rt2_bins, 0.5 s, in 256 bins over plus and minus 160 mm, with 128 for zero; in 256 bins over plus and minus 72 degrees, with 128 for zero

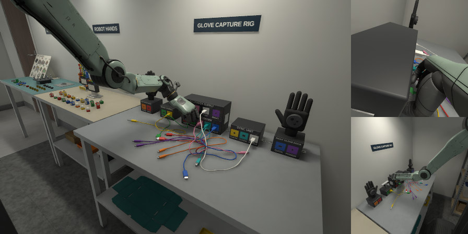R 723 -99 44, 34 -9 -94, -15 -99 4, 14, tips 22 33 128, 23 80 130, 8 53 88, -13 48 79. Base. Camera -70 -559 467, 74 53 -40, 59 -81 1

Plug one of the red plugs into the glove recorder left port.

0 114 129 168 128 128 153 226 128 128 128 128 128 128 128 127 129 128 128 129 128 128 128
